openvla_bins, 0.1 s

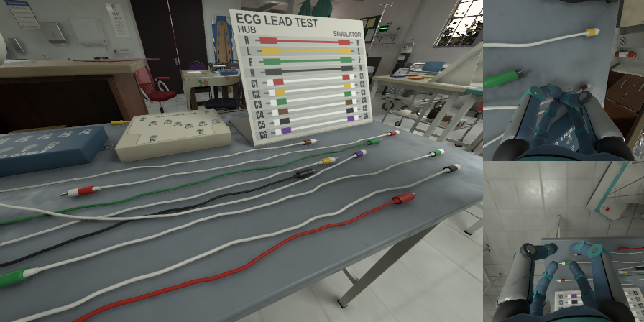R 486 -77 149, -1 83 56, -90 -25 36, 29, tips 0 -22 123, 21 0 123, 0 21 123, -21 0 123. L -404 43 203, -60 74 32, -41 6 -91, 0, tips 0 1 120, 12 0 121, 0 -13 122, -6 0 122. Base. Head 8 34. Camera 1040, 0 -83 -56

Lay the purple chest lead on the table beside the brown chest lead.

128 128 128 128 128 128 59 128 128 128 128 128 128 128 128 128 128 128 128 125 132 129 129 127 128 0 128 130 129 130 128 129 128 127 130 127 128 130 128 128 128 128 128
